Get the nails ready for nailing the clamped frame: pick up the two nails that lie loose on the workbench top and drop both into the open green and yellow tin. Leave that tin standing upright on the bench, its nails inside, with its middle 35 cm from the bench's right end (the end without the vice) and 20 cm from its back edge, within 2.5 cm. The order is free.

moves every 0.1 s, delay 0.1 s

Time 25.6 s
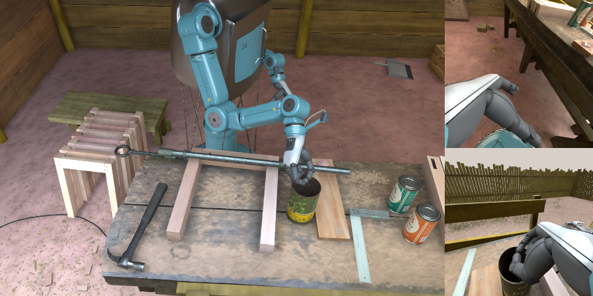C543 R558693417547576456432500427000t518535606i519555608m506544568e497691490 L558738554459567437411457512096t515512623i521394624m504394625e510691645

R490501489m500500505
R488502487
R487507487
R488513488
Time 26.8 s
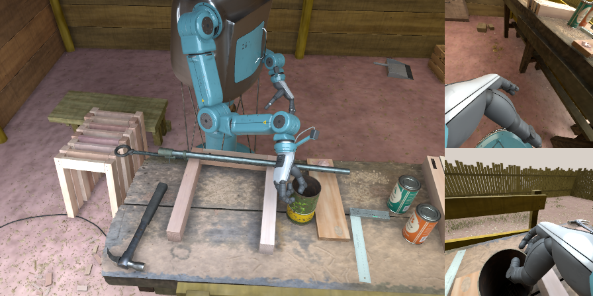C543 R551703409547576456432500427014t517527606i517567608m506544574e491692490 L558738554459567437411457512096t515512623i521394624m504394625e510691645

Rt500505500i500495500
hold
Ri501495500
Ri501495500
Rt500501500i501495500
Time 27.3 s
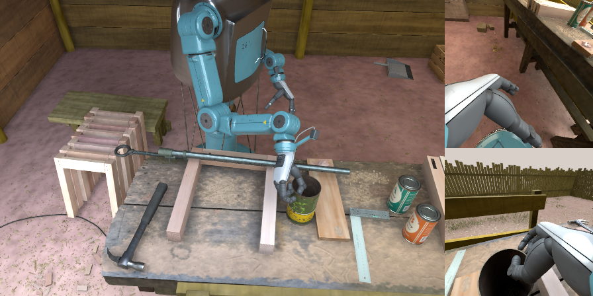C543 R551703409547576456432500427007t517531606i518562608m506544574e491692490 L558738554459567437411457512096t515512623i521394624m504394625e510691645

Rt500502500i500495500
Rt500503500i500495500
Rt500504500i500495500
Ri501495499
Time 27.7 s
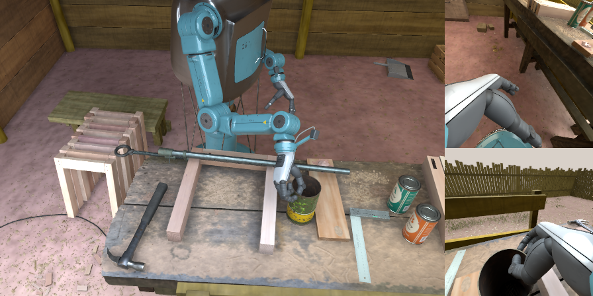C543 R551703409547576456432500427001t517534606i519556608m506544574e491692490 L558738554459567437411457512096t515512623i521394624m504394625e510691645

Rt500503500i501496499
Rt500503500
Rt500499500i499500500
Rt501504497i501495497m500500499
Rt501510493i502490493m500500497
